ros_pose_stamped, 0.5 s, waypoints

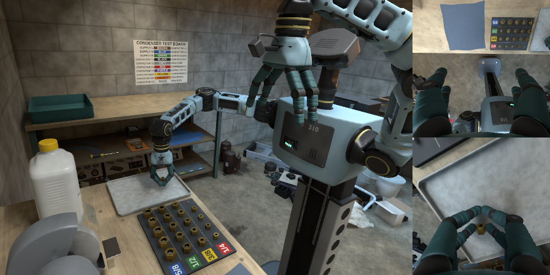R 510 -313 34, 1 6 -100, 92 -39 -1, 0, tips 19 -6 131, 19 7 130, -19 15 131, -19 -17 131. L 443 157 452, 0 0 -100, 0 -100 0, 112, tips 19 66 131, 19 -66 131, -19 -66 131, -19 66 131. Base. Camera 819 489 581, -49 -78 -38, -86 52 5
right_pose: {position: {x: 0.5098, y: -0.3129, z: 0.0341}, orientation: {x: -0.835, y: -0.550, z: -0.020, w: 0.020}}
right_gripper: {position: 0.0000}
right_thumb: {thumb_x: 0.0186, thumb_y: -0.0060, thumb_z: 0.1305}
right_index: {index_x: 0.0186, index_y: 0.0070, index_z: 0.1304}
right_middle: {middle_x: -0.0186, middle_y: 0.0149, middle_z: 0.1312}
right_ring: {ring_x: -0.0186, ring_y: -0.0169, ring_z: 0.1308}
left_pose: {position: {x: 0.4429, y: 0.1571, z: 0.4522}, orientation: {x: -1.000, y: 0.000, z: 0.000, w: 0.001}}
left_gripper: {position: 0.1117}
left_thumb: {thumb_x: 0.0186, thumb_y: 0.0661, thumb_z: 0.1310}
left_index: {index_x: 0.0186, index_y: -0.0661, index_z: 0.1310}
left_middle: {middle_x: -0.0186, middle_y: -0.0661, middle_z: 0.1310}
left_ring: {ring_x: -0.0186, ring_y: 0.0661, ring_z: 0.1310}
base: {forward: 0.0000, left: 0.0000, turn_left: 0.000}

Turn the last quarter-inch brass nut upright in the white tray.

right_pose: {position: {x: 0.5815, y: -0.2989, z: 0.0361}, orientation: {x: -0.978, y: -0.191, z: -0.077, w: 0.015}}
right_thumb: {thumb_x: 0.0186, thumb_y: -0.0040, thumb_z: 0.1297}
right_index: {index_x: 0.0186, index_y: 0.0036, index_z: 0.1287}
right_middle: {middle_x: -0.0186, middle_y: 0.0095, middle_z: 0.1296}
right_ring: {ring_x: -0.0186, ring_y: -0.0120, ring_z: 0.1292}
left_pose: {position: {x: 0.4432, y: 0.1574, z: 0.4521}, orientation: {x: -1.000, y: 0.000, z: 0.001, w: 0.000}}
base: {forward: -0.0001, left: 0.0000, turn_left: 0.000}
